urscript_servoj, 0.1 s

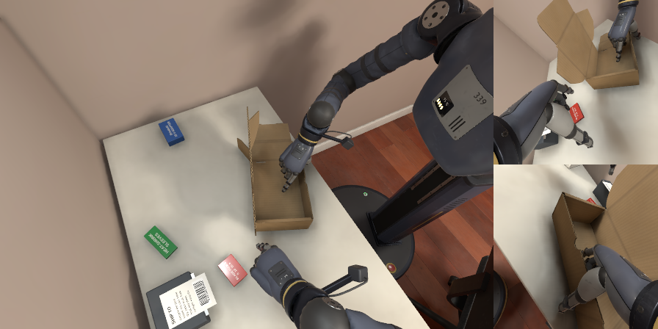R joints 25 22 -46 116 30 -82 11, 433 -24 16, -5 -6 -100, 70 71 -8, 74, tips 15 -13 123, 15 109 122, 6 44 74, -10 40 66, -21 39 60. L joints 70 63 -73 91 109 -56 -42, 553 271 137, 2 -9 -100, -49 87 -9, 72, tips 15 12 123, 15 -106 124, 6 -43 74, -10 -40 66, -21 -39 60. Torso joints 731. Base. Camera 622 381 776, -4 -52 -85, -100 9 0
servoj([0.4391, 0.3837, -0.8073, 2.0187, 0.5234, -1.4340, 0.1910]) # right
rq_move(58) # right
set_thumb([0.015, -0.013, 0.123]) # right
set_index([0.015, 0.109, 0.122]) # right
set_middle([0.006, 0.044, 0.074]) # right
set_ring([-0.010, 0.040, 0.066]) # right
set_little([-0.021, 0.039, 0.060]) # right
servoj([1.2191, 1.0992, -1.2796, 1.5961, 1.8986, -0.9721, -0.7264]) # left
rq_move(65) # left
set_thumb([0.015, 0.012, 0.123]) # left
set_index([0.015, -0.106, 0.124]) # left
set_middle([0.006, -0.043, 0.074]) # left
set_ring([-0.010, -0.040, 0.066]) # left
set_little([-0.021, -0.039, 0.060]) # left
set_torso([0.731])
set_base([0.000, 0.000, 0.0000])

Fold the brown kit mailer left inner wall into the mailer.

servoj([0.4513, 0.3693, -0.8271, 1.9678, 0.5279, -1.4749, 0.1889]) # right
rq_move(99) # right
set_thumb([0.015, -0.012, 0.123]) # right
set_index([0.017, 0.091, 0.127]) # right
set_little([-0.020, 0.039, 0.059]) # right
servoj([1.2561, 0.9903, -1.2839, 1.4135, 1.9680, -1.0734, -0.8492]) # left
set_index([0.015, -0.105, 0.124]) # left
